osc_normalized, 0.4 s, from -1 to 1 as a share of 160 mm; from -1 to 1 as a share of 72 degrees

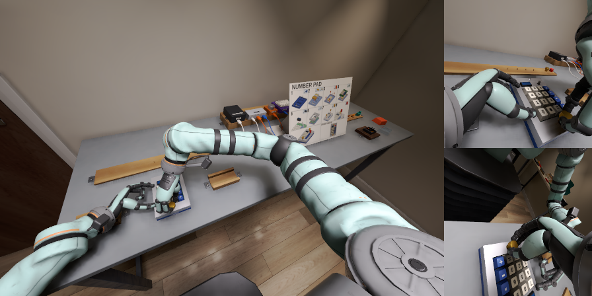R 397 -9 52, 0 -1 -100, -65 76 -1, 13, tips 12 27 104, 20 52 105, 6 52 105. L 457 46 35, -1 -87 -50, -100 2 0, 38, tips 16 -5 105, 16 -73 106, 6 -37 61. Base. Camera 174 -36 490, 62 -34 -70, -40 -91 8

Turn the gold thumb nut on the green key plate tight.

[0.000, 0.000, 0.001, -0.009, -0.001, -0.638, 1.00, 0.000, 0.008, -0.006, 0.000, 0.000, 0.000, 0.000, 0.000, 0.000, 0.000, 0.000, 0.000, 0.000, 0.000, 0.000, 0.07, 0.000, 0.000, 0.000, 0.000, 0.000, 0.000, 0.000, 0.000, 0.000, 0.000, 0.000, 0.000]
